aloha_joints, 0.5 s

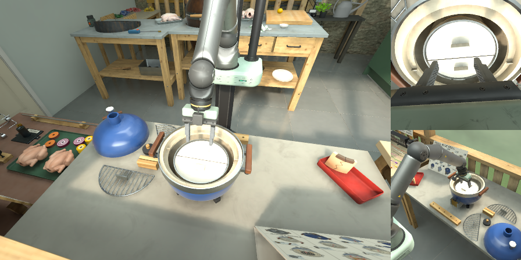R joints -1 43 -2 86 3 36 -3, 689 -6 194, 26 0 -96, -1 100 0, 71. Torso joints 582. Base. Camera 1109 106 644, -70 -21 -68, -25 97 -4
[-0.012, 0.749, -0.035, 1.501, 0.050, 0.626, -0.057, 0.65, 0.582, 0.000, 0.000, 0.000]

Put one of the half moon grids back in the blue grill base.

[0.141, 0.869, -0.011, 1.180, 0.064, 0.833, -0.185, 0.67, 0.582, 0.000, 0.000, 0.000]
